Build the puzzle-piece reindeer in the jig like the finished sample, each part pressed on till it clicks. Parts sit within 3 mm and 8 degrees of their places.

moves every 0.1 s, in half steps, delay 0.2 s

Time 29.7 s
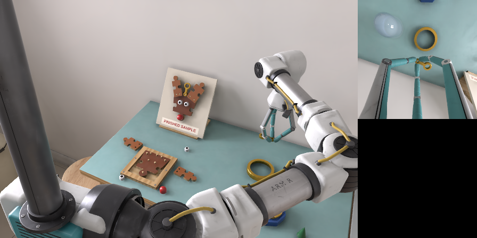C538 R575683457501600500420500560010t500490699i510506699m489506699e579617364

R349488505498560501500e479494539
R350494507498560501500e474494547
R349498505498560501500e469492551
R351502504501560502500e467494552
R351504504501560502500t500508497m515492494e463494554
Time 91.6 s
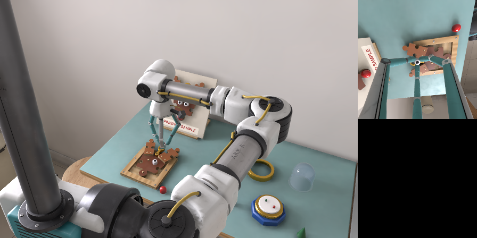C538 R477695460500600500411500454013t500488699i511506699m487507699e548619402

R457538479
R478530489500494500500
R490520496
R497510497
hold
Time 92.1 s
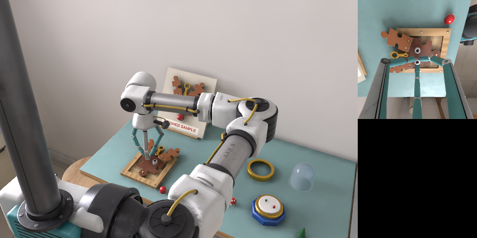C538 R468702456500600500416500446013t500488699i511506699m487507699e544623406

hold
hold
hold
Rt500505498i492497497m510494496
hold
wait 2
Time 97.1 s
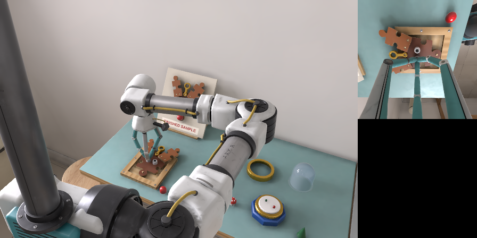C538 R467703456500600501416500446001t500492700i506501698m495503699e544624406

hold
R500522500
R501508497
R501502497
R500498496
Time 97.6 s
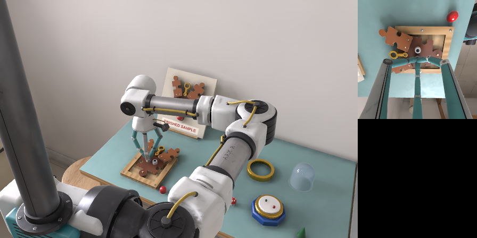C538 R467704456499600501416500446000t500492699i504501696m496504697e544624406

hold
hold
hold
R500488496t500493501i508506502m493504501
R501474493500498500500t500487501i513509502m488507501
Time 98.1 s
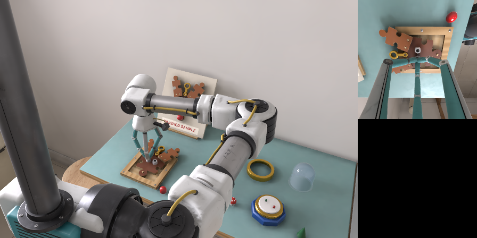C538 R467703456499600500416500446000t500493699i504501698m495503699e544624406

R507456480500488500500t500483501i516510502m484509501
R515448462500474500500t500489500i511506500
R526452436500456500500e546470464
R536462414500442500500
R544478396499430498500
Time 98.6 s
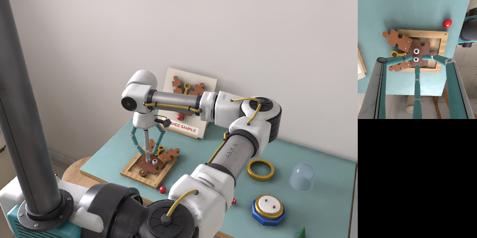C538 R469696452499600500421500438035t500476700i521512700m479512700e549620402

R548494388499424498500
R544510396499428498500
R537524410498438501500
R526530436498456501500
R516532459497472499500
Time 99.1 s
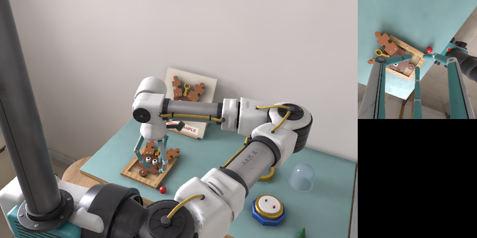C538 R478694432500600501458501409037t500475700i521512699m479512700e561619392

R507526480499486498500
R500520489
hold
hold
hold
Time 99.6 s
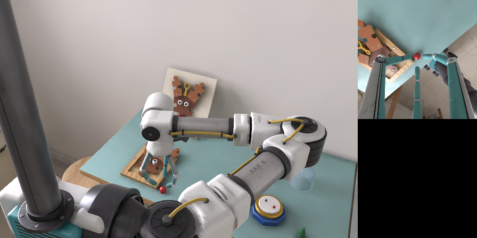C538 R482700423500600500479500402037t500475700i521512699m479512700e566623386

R498516501
R498532501
R498544501
R498544501e501522497
R497534499
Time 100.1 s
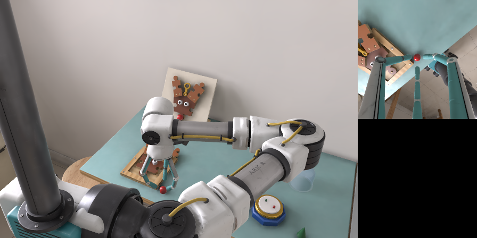C538 R482704423500600500478500402037t500475700i521512699m479512700e566625386

R497522499
R497510499
hold
hold
hold
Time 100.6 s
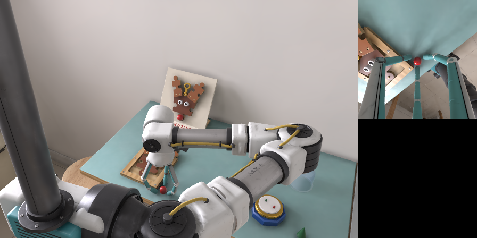C538 R482710423500600500478500402037t500475700i521512699m479512700e566628386

Rt500506500i495498500m505497500
Rt500512500i491495500m510494500
R497498499499500498500t500512500i490494500m511494500
Rt500502499i498499499m503499499
Rt500504498i494496497m507496497
R499500498t500509496i488493495m512493495
R499494498t500511496i487493495m513492495
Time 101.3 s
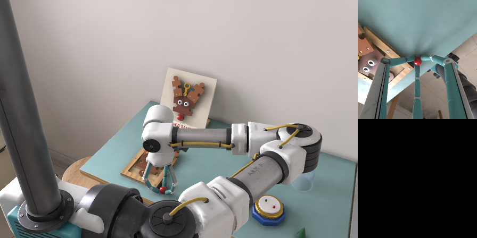C538 R482710423500600500478500402021t500484700i515509700m485509700e565628386

R497486499
R496472501t500509497
R493458503500498500500i488492496
R485444510500494500500
R472434522500490500500
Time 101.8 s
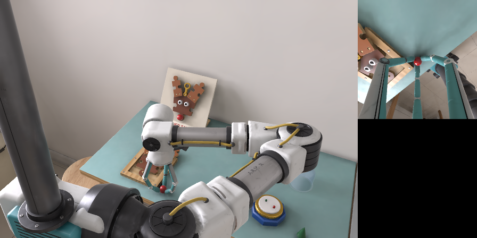C538 R482708423500600500478500402018t500486698i514509699m486508699e565627387

R456436540500484500500
R435446559500476500500
R424472567500472500500
R422504568500470500500
R436530556500476500500e440516550
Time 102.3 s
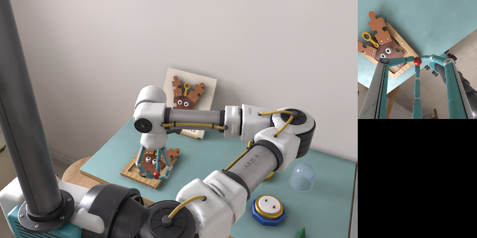C538 R474695431500600500490500401018t500485698i514509699m486508699e556620396

R459540536500484500500
R477538518502492499500
R491528506
R496516501
hold
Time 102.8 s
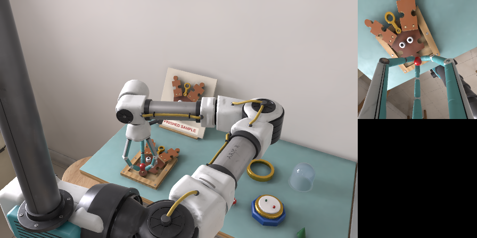C538 R464701441501600499504499400018t500485698i514509699m486508699e547623404

R497500499501500502500
hold
hold
hold
hold
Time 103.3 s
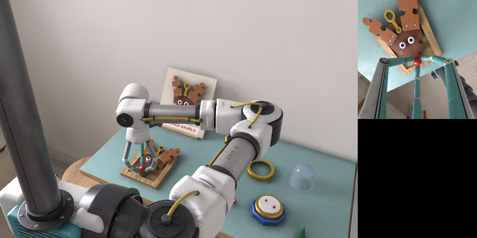C538 R464703441500600500504500400018t500485698i514509699m486508699e547624404

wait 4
R497502499
R497504499501500497500
R497508499
R497508499
R497510499
R497510499
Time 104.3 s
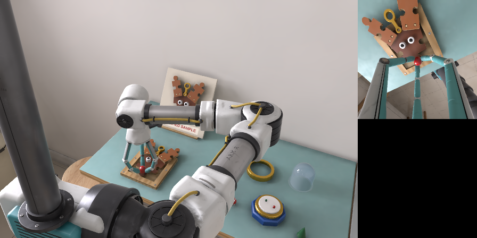C538 R464704441500600500504500400018t500485698i514509699m486508699e547624404

hold
Rt500508498i488491495m513492495
hold
hold
Rt500504499i494496498m506496498
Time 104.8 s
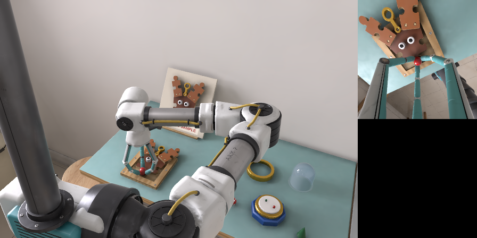C538 R464706441501600500504500400019t500485699i514508699m486508699e547626404

Rt500501500i500501500m499500500
Rt500500499i501501500m499501500
Rt500499499i501501500m499501500
Rt500498500i502501500m499501500
Rt500497500i502501500m498501500
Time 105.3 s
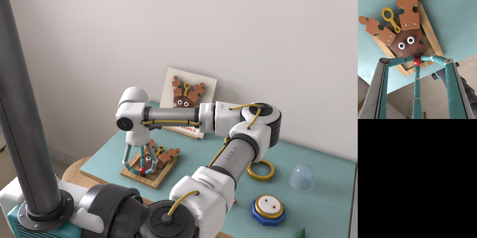C538 R464706441501600500504500400022t500484699i516509699m485509699e547626404

Rt500495500i504502500m496502500
Rt500495500m496502500
Rt500497501
hold
hold
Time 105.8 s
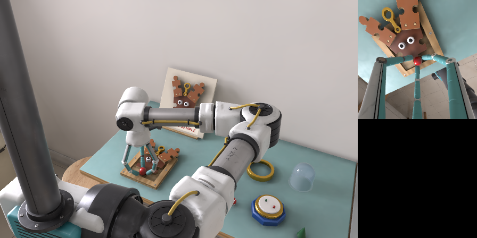C538 R464706441501600500504500400031t500478699i519511699m481511699e547626404

hold
R499486498t500503500i499499500m502499500
R499472498t500505500i497498500m504498500
R497466499t500505500
R497470497t500505500i497498500m504498500
R497480497t500505500i497498500m504497500
R497488499t500505500i497498500
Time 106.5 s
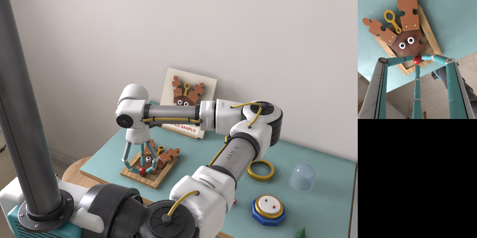C538 R464702441501600500504500400025t500482699i517510699m484510699e547623404

Rt500505500i497498500m504498500
Rt500505500i497498500m504498500
Rt500505500i497499500m504498500
R497500499t500505500i497499500m504498500
R497502499t500505500i497498500m504498500
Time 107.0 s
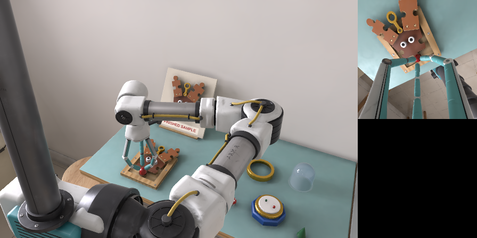C538 R464700441501600500504500400012t500490699i513507699m489507699e547622404

R497506499t500504500i497498501m504498500
R497514499i497498501m504497500
R497522499i496498500m504497500
R499528496i495497500m504497500
R499534496i495497500
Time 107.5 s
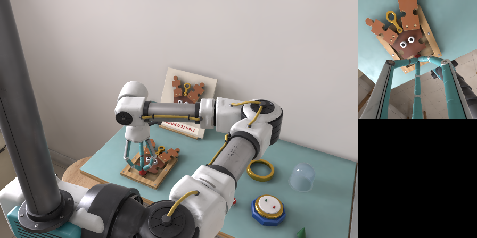C538 R464701441501600501504500400001t500497699i508505700m494505700e547623404

R499536498t500503499i494497498m505496498
R499540498t500506498i492495496m508494497
hold
R500536496
R500524496
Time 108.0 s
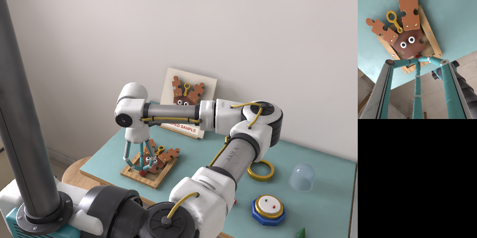C538 R463702441500600502504502400001t500497698i508506699m494506699e547624404

R500512496
R500506496
R499504496
R499504496
R499504496
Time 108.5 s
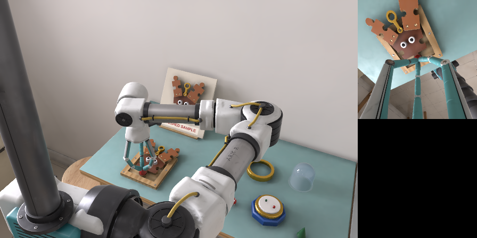C538 R463701441500600501504501400000t500497699i507504699m494505699e547624404

hold
hold
R499492498t500502499i496498499m504497498
R499478496t500486501i510506501m490504500
R498452494t500469501i524514501m475513501e501470497
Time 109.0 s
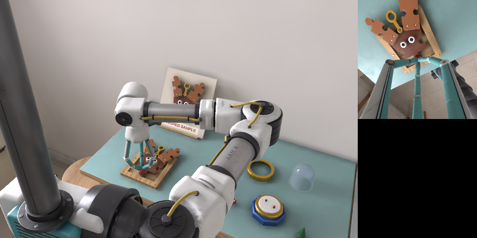C538 R463701441500600500504500400000t500496699i506504699m495504699e547624404

R493430488t500465500i528516500m471516500e502456495
R487416477m480512500e499450496
R480414467e497450497
R479428465e497458497
R484448472
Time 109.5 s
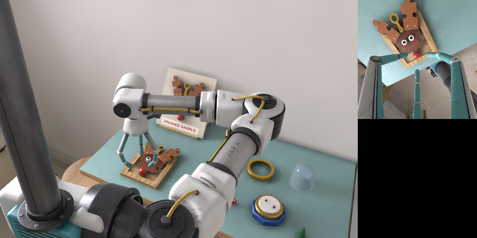C538 R463691440501600501504501400065t500460700i533519699m467519700e547617403

R489470483
hold
hold
hold
hold
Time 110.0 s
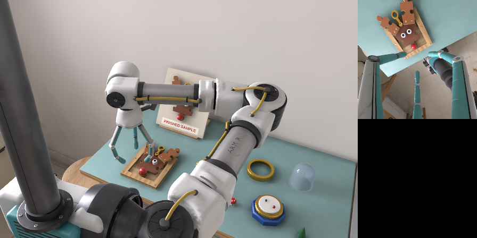C538 R460681434501600500504500400069t500458699i535520699m465521700e546611403

hold
hold
hold
hold
hold
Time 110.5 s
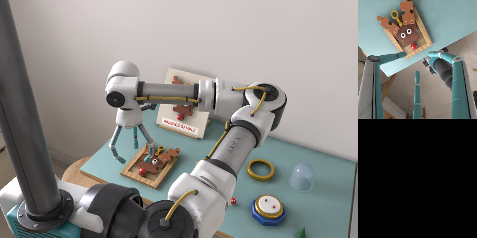C538 R460681434501600500504500400069t500458699i535520699m465521700e546611403

hold
hold
hold
hold
hold
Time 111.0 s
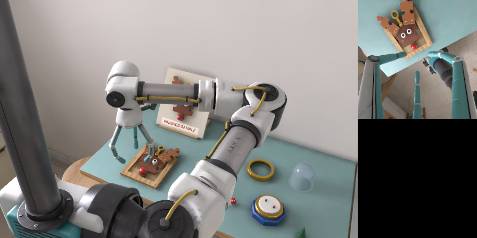C538 R460681434501600500504500400069t500458699i535520699m465521700e546611403

done
